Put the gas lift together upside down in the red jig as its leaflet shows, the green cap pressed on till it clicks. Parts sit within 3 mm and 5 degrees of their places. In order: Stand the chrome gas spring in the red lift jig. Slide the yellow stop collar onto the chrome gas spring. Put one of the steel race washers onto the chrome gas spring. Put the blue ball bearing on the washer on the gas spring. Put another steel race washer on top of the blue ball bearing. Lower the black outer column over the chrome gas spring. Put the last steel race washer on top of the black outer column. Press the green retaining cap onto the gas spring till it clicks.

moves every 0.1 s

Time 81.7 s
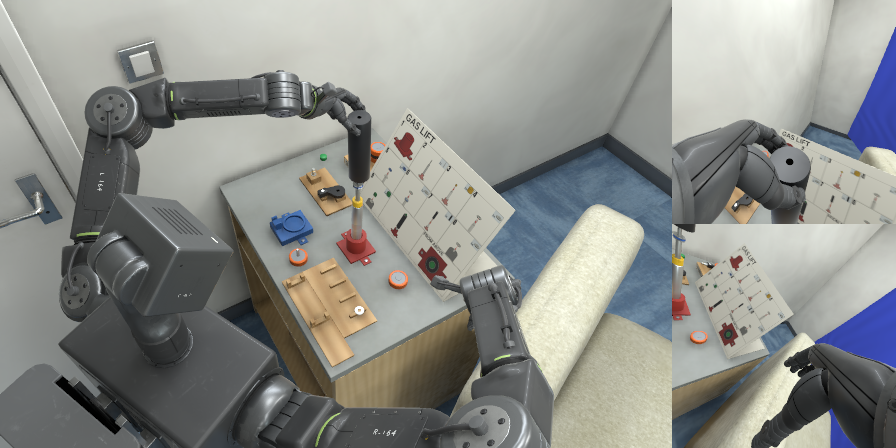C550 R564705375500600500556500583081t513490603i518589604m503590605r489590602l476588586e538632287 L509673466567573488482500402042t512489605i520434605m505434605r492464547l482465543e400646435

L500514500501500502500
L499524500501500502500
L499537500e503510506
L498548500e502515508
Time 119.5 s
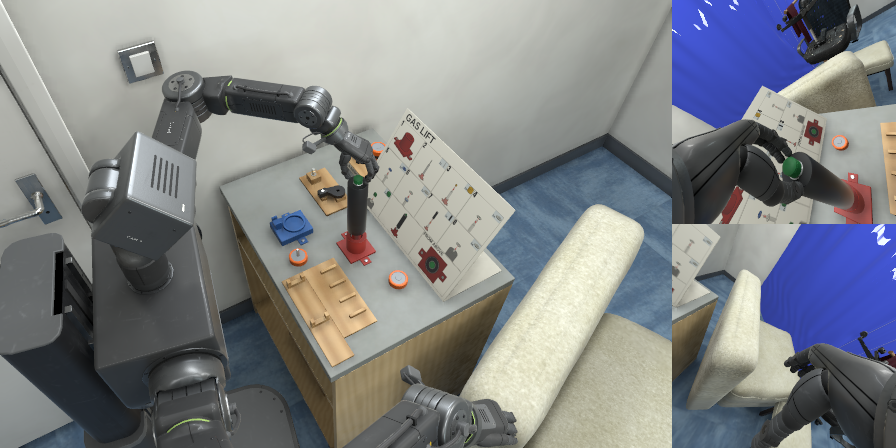C550 R550705319500600500595500532081t513490603i518589604m503590605r489590602l476588586e475632266 L509713467504600499403504523031t513484604i520439605m506440605r491466555l482467548e413676492

L484478504t500501500i500497500m500496500
L469475509t500508500i500491500m500491500l501500501
L455476513t500509500i500491500m500491500
L443479517
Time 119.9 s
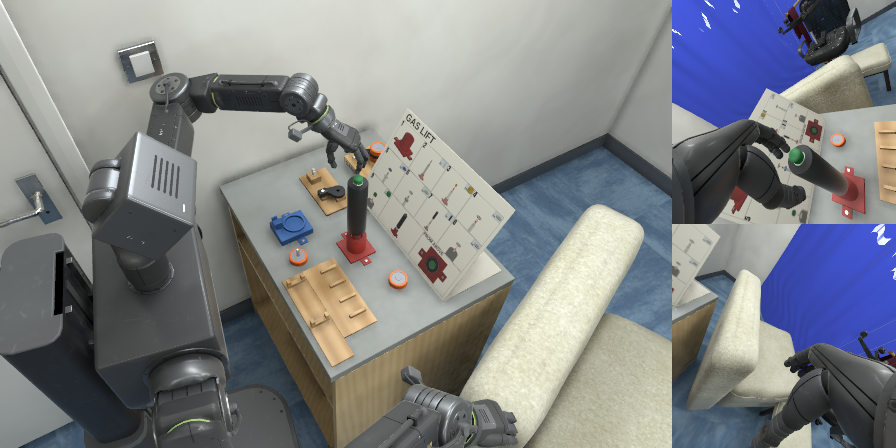C550 R550705319500600500595500532081t513490603i518589604m503590605r489590602l476588586e475632266 L500706470504600499403504522046t513490604i520431605m506431605r491466555l482467549e406677491

L438484518l500500501
L444488517i500499500
L455492513
L471495508e479513493
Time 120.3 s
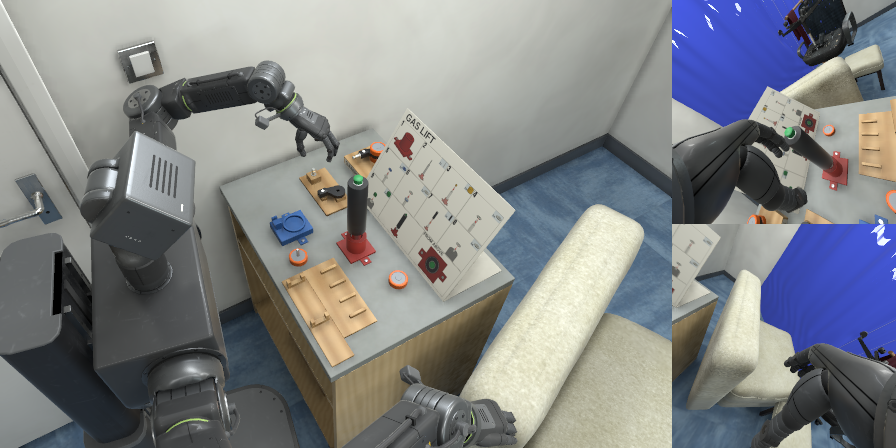C550 R550704319500600500595500532081t513490603i518589604m503590605r489590602l476588586e475632266 L484702475505600499403505522050t513492604i520430605m506430605r491466555l482467550e391683489

L484497504e490508496
Le497505498
hold
L498499500
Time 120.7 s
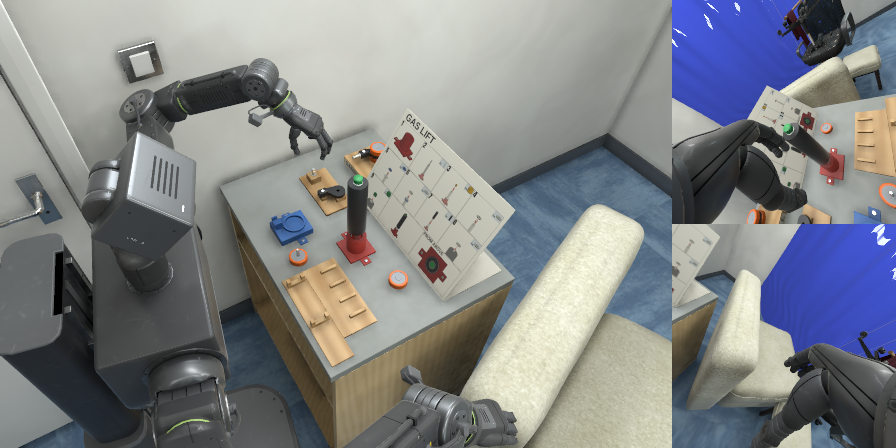C550 R550704319500600500595500532081t513490603i518589604m503590605r489590602l476588586e475632266 L482702475504600499403504523050t513492604i520430605m506430605r491466555l482467550e389686488

hold
hold
hold
hold
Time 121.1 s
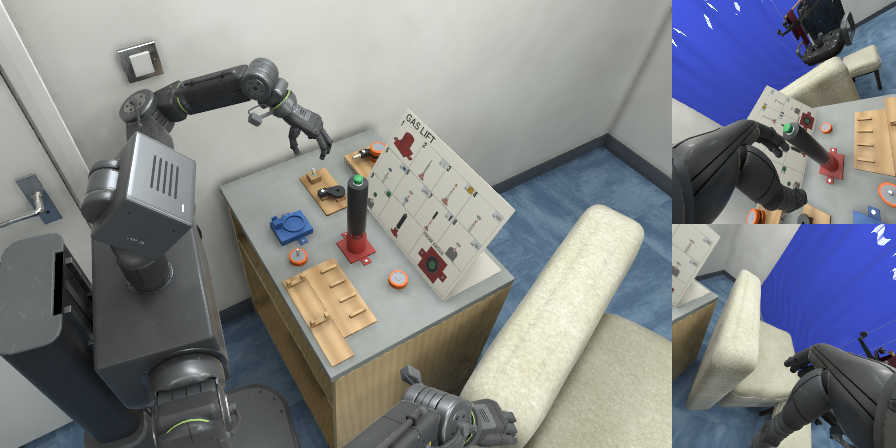C550 R550705319500600500595500532081t513490603i518589604m503590605r489590602l476588586e475632266 L481702475504600499403504523050t513492604i520430605m506430605r491466555l482467550e389686488

hold
hold
hold
hold
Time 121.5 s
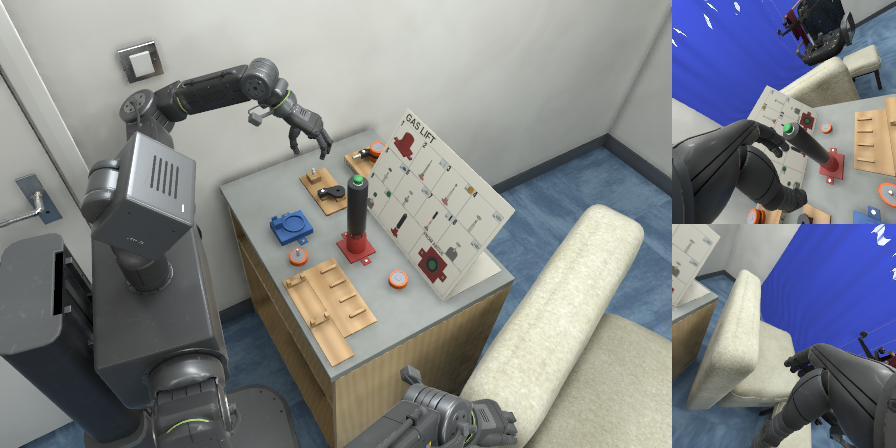C550 R550705319500600500595500532081t513490603i518589604m503590605r489590602l476588586e475632266 L481702475504600499403504523050t513492604i520430605m506430605r491466555l482467550e389686488

done
